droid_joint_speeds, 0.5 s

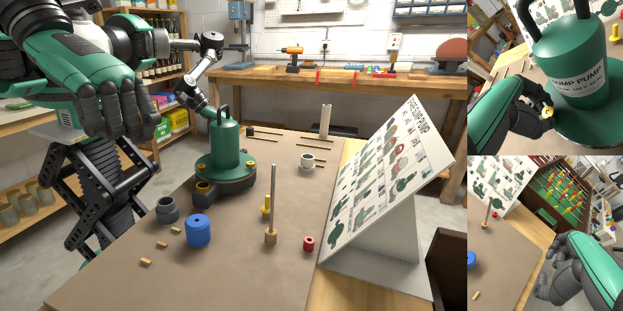R joints 86 73 -62 100 78 -75 22, 535 -360 1124, 0 1 -100, 100 7 0, 14, tips 18 26 107, 17 68 108, 7 43 74, -10 41 66, -22 39 60. L joints 92 49 -111 130 30 -80 115, 434 113 911, 13 -11 -99, -95 -31 -9, 14, tips 15 -31 124, 25 -61 125, 5 -60 125, -10 -40 63, -21 -39 57. Torso joints 290. Base. Camera 793 -582 1254, -38 82 -43, 91 41 -3

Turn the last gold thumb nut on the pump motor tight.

[0.00, 0.01, 0.00, 0.00, 0.01, 0.01, -0.01, 0.85, 0.000, 0.000, 0.000, 0.000, 0.000, 0.000, 0.000, 0.000, 0.000, 0.000, 0.000, 0.000, 0.000, 0.000, 0.000, 0.18, 0.34, -0.17, -0.03, 0.11, 0.97, -0.97, 1.00, 0.000, 0.000, 0.000, 0.000, 0.002, -0.001, 0.000, 0.000, 0.000, 0.000, -0.001, -0.008, 0.000, -0.002, -0.007, 0.000, 0.000, 0.000, 0.000]
